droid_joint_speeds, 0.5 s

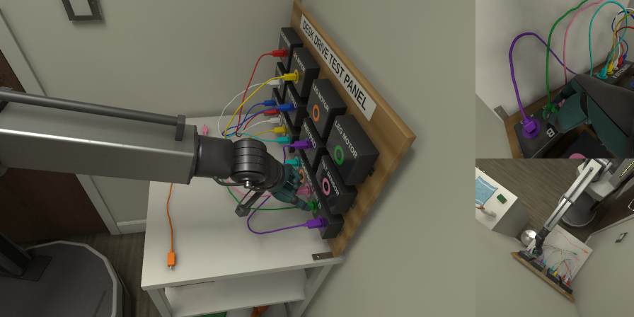R joints -13 76 253 23 -40 -137, 875 213 90, 84 -13 -53, -23 79 -56, 0, tips 18 34 122, 16 60 122, 7 32 70, -8 29 64, -17 31 57. Torso joints 710. Base. Camera 759 -192 644, -7 69 -72, 99 13 2

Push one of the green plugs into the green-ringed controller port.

[-0.01, 0.00, -0.005, 0.00, 0.02, -0.01, 0.99, -0.005, -0.051, 0.025, -0.011, 0.052, 0.022, 0.000, 0.000, 0.000, 0.000, -0.001, 0.001, 0.001, 0.000, -0.002, 0.000, 0.000, 0.000, 0.000]
